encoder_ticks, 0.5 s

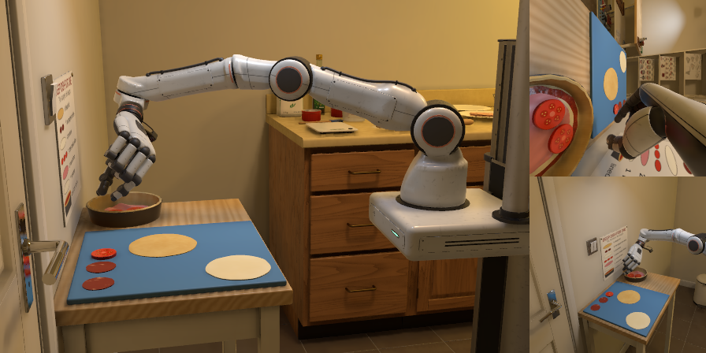R joints 19 66 35 -89 -117 53, 815 -47 98, 55 42 -72, -62 79 -2, 17, tips 21 40 176, 22 94 177, 9 62 105, -14 57 93, -30 56 84. Torso joints 507. Base. Camera 631 1332 451, -12 -96 -23, -99 13 -1
2268,2796,2449,1032,721,2648,17,21,40,176,22,94,177,9,62,105,-14,57,93,-30,56,84,507,0,0,2048

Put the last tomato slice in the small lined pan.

2175,2822,2437,1077,713,2594,17,21,40,176,22,93,177,9,62,103,-14,57,91,-30,56,83,507,0,0,2048
